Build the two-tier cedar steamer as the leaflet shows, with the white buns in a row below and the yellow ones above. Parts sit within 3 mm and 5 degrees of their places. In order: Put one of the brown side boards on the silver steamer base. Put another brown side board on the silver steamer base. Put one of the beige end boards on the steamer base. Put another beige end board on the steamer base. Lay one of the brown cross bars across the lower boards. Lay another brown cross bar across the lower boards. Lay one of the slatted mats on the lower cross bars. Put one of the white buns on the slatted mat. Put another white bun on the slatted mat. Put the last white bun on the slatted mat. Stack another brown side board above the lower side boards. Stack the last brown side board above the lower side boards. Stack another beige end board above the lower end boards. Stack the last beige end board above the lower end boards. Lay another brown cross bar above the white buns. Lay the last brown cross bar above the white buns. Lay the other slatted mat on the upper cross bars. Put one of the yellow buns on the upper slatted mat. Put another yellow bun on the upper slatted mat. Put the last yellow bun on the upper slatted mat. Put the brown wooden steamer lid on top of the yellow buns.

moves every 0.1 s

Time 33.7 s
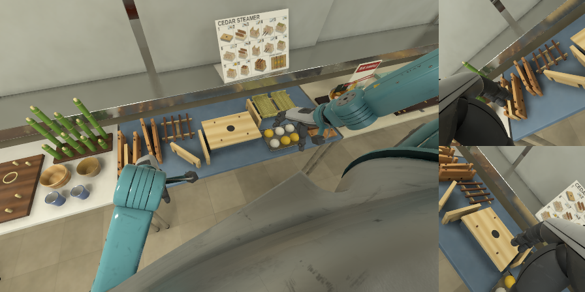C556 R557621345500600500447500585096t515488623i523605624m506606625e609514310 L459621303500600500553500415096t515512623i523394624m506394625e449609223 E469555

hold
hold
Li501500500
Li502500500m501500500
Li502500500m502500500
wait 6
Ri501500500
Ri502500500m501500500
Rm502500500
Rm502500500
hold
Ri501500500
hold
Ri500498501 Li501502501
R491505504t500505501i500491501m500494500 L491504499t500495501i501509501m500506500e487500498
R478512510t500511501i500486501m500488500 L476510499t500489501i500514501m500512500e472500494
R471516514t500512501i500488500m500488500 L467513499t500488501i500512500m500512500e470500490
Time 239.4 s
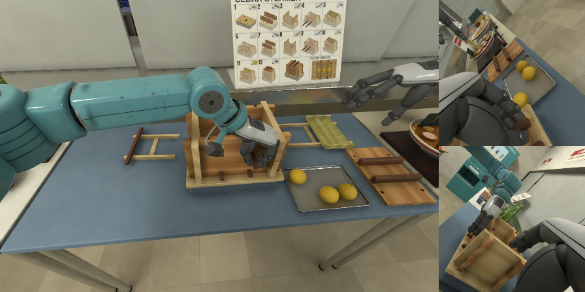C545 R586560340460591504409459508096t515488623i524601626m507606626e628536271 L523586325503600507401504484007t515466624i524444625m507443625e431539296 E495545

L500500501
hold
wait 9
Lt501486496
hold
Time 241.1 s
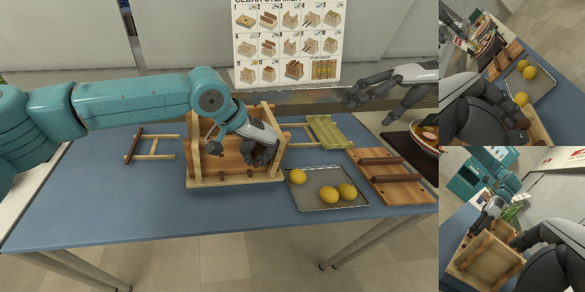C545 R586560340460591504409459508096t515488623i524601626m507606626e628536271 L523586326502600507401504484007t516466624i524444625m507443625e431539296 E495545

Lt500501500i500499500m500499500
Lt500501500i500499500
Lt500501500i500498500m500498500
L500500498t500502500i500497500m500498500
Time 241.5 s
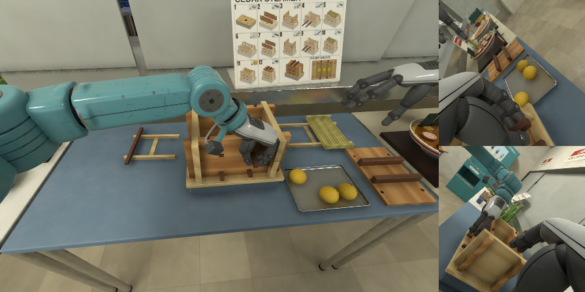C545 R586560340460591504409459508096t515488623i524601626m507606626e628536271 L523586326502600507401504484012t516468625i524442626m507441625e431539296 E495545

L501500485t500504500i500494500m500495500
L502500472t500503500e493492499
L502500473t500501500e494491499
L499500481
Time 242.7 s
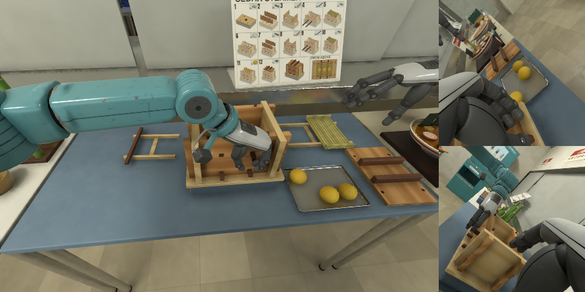C545 R586560340460591504409459508096t515488623i524601626m507606626e628536270 L519586322503600507401504484019t515471625i524436626m507437625e425537295 E495545

hold
hold
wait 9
L500498497m499499500
L501495494
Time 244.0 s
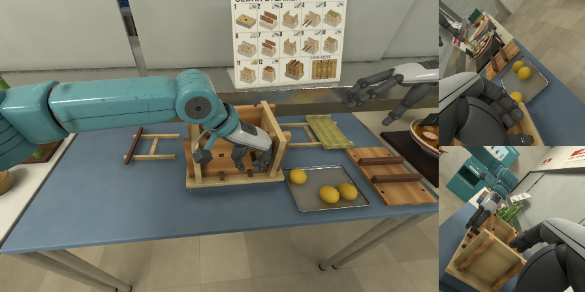C545 R586560340460591504409459508096t515488623i524601626m507606626e628536270 L519586321502600507401504484020t515471625i524436626m506436625e425537295 E495545

L501485496
L500473500
L496461507499500500500e500480498
L492456514498501501500e500479497
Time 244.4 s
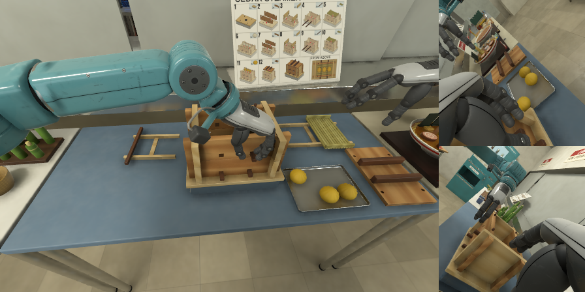C545 R586560340459591504409459508096t515488623i524601626m507606626e628536271 L518573322502600507401503484020t515471625i524436626m506436625e425532294 E495545

L485458528497502501500e505485499
L479466539496503501500e509493501
L476480542496503502500e511497501
L479494537497503502500
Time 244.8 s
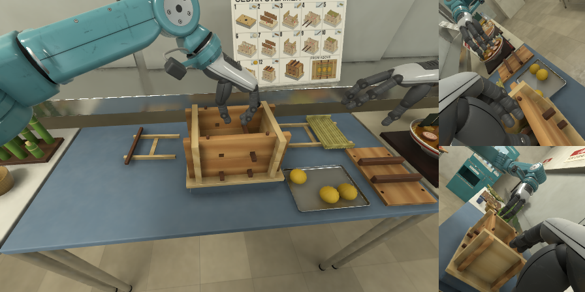C545 R586560340460591504409459508096t515488623i524601626m507606626e628536270 L510562335501600502401501488020t515471625i524436626m506436625e428528294 E495545

L488516522
L496534507
L499536501
L500526500
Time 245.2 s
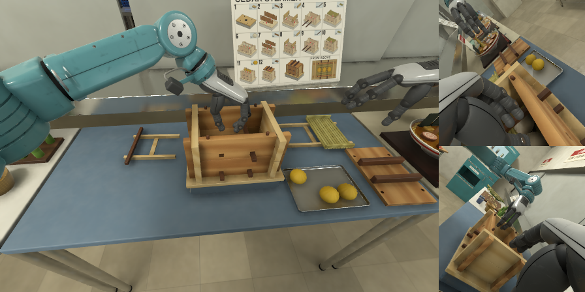C545 R586560340460591504409459508096t515488623i524601626m507606626e628536270 L507573341500600500401500489020t515471625i524436626m506436625e429534295 E495545

L500514500500500500500
hold
hold
hold
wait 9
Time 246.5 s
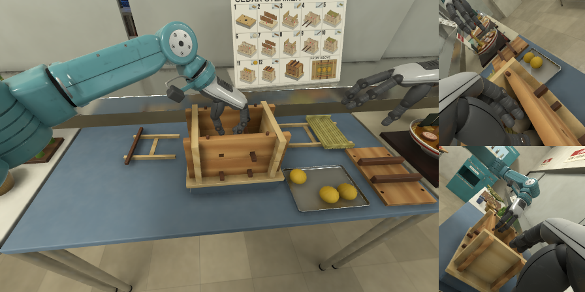C545 R586560340460591504409459508096t515488623i524601626m507606626e628536271 L507575341500600500401500489020t515471625i524436626m506436625e429537295 E495545

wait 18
L500500499
L500500498
L500500498
L500500498
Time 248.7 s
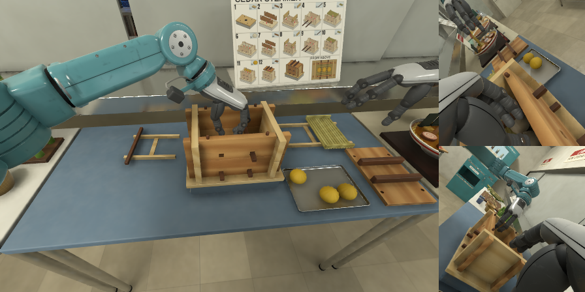C545 R586560340460591504409459508096t515488623i524601626m507606626e628536271 L507575340500600500401500489020t515471625i524436626m506436625e428537295 E495545

L500500497
L500500497
L500500497
L500500498
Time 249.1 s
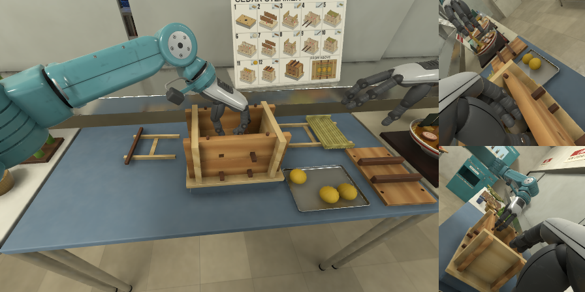C545 R586560340460591504409459508096t515488623i524601626m507606626e628536271 L507575339500600500401500489020t515471625i524436626m506436625e428537295 E495545

hold
L500500501i499499500
L500500502
hold
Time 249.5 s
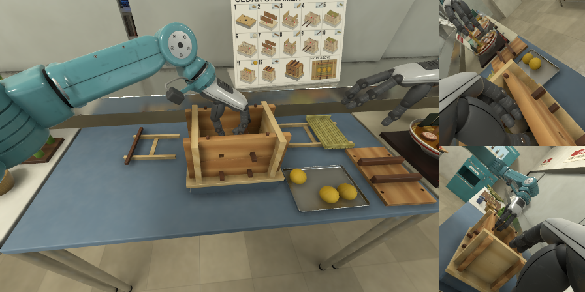C545 R586560340460591504409459508096t515488623i524601626m507606626e628536271 L507575339500600500401500489020t515471625i523435626m506436625e428537295 E495545

hold
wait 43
R500500492 L500486500
R499500484 L499472501e503482499
R500499487 L493461501e500477498
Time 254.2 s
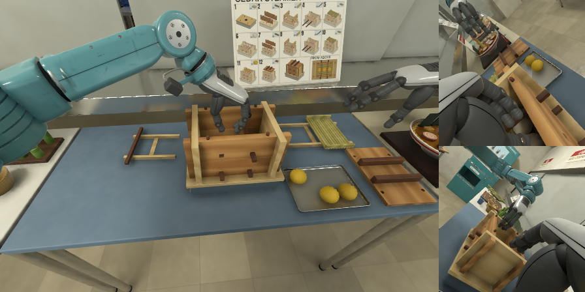C545 R585560337460591504409459508096t515488623i524601626m507606626e630536267 L507570340500600500401500489020t515471625i523435626m506436625e428533295 E495545

L482462502e494480497
L463482505500501500500e477495494
L447504507e465507492
L439517507499501500500e461514490
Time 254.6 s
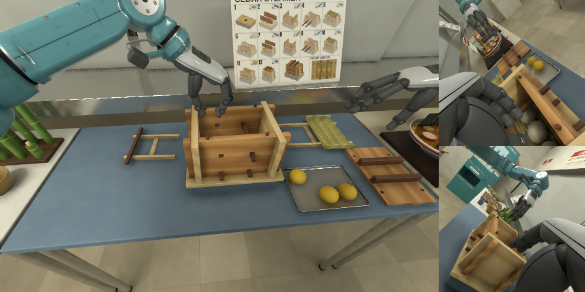C545 R585560336459591504409459508096t515488623i524601626m507606626e630536266 L492562341500600500400500490020t515471625i523435626m506436625e420530293 E495545

L438519507499502500500e463513488
L439519508
R500500500 L439518508500501501500
L439518507500502501500
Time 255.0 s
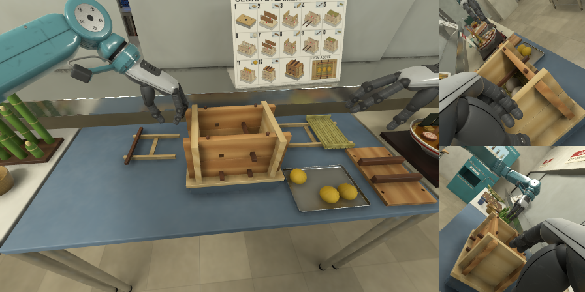C545 R585560336459591504409459508096t515488623i524601626m507606626e630536266 L466569344500600500400500492020t515471625i523435626m506436625e405536287 E495545

L439518507
L439519508500501500500e483508489
L440519508500501500500e488504492
L441520508500501501500
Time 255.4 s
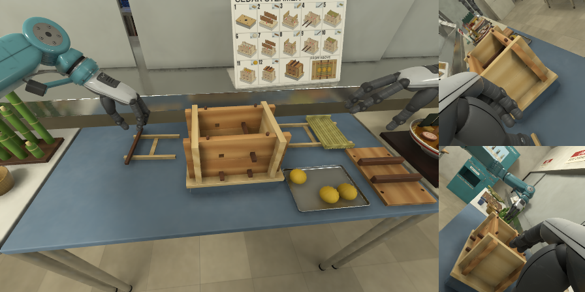C545 R585560336459591504409459508096t515488623i524601626m507606626e630536266 L440577347501600500400501495020t515471625i523435626m506436625e398540282 E495545

L445523507500501501500
L462532505500501501500
L481542502
L494547501
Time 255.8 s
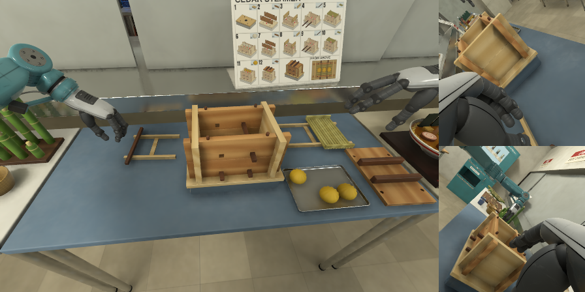C545 R585560336460591504409459508096t515488623i524601626m507606626e630536266 L423591349501600500400501496020t515471625i523435626m506436625e398546282 E495545

L499546501
L501538500
L501527500
L500514500e502503501
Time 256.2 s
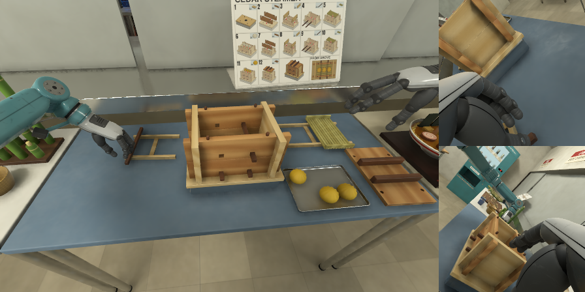C545 R585560336460591504409459508096t515488623i524601626m507606626e630536266 L423607349500600500400500496020t515471625i523435626m506436625e400554282 E495545

Le500498501
L500500500
hold
hold
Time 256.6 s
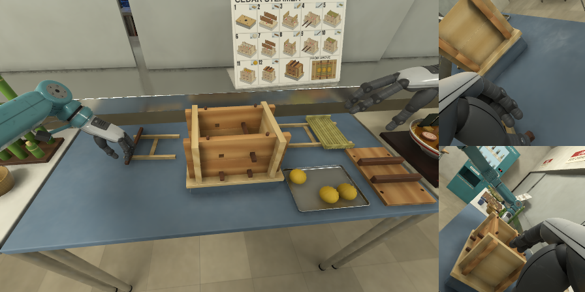C545 R585560336460591504409459508096t515488623i524601626m507606626e630536266 L423609349500600500400500496020t515471625i523435626m506436625e400553282 E495545

B502500500
B508499500
B514498500
B512499500
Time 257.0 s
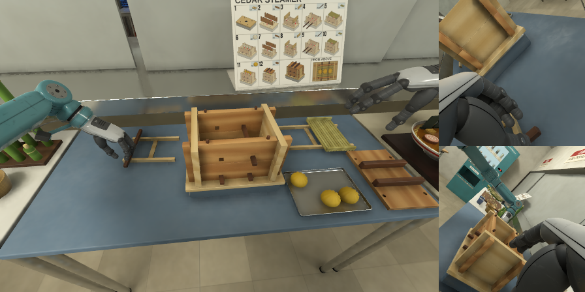C545 R585561336460591504409459508096t515488623i524601626m507606626e630536265 L423609349500600500400500496020t515471625i523435626m506436625e399553281 E495545

hold
hold
hold
hold
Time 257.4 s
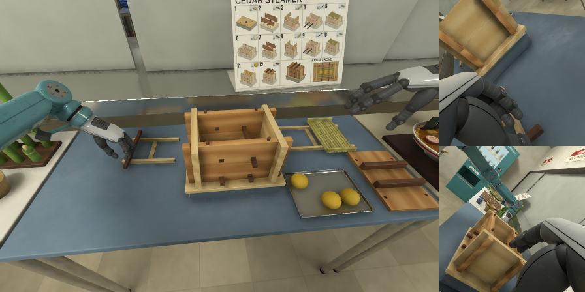C545 R585560336459591504409459508096t515488623i524601626m507606626e630536267 L423608349500600500400500496020t515471625i523435626m506436625e400553282 E495545

hold
hold
hold
hold
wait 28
